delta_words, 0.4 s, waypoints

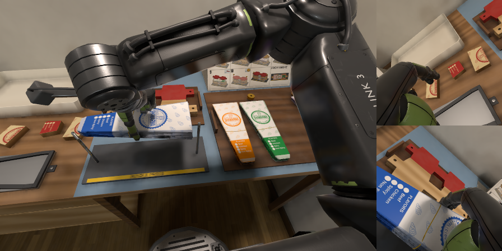R -127 311 279, 2 100 1, -11 0 99, 77, tips 16 5 125, 23 97 126, 6 97 125, -11 42 56, -22 42 51. L -492 252 193, 0 100 0, 18 0 -98, 96, tips 15 12 123, 23 -106 124, 6 -106 125, -10 -40 66, -21 -39 60. Base. Head -10 49. Camera 492, 0 76 65, 100 0 0

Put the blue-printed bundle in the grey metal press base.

R left 2 down 102 tipaway 0 close 15t500532496i501490502m500481499r500500500l501499501 L right 1 away 1 tipaway 0t500500500i500500500m500500500r500500500l500500499 B500500500
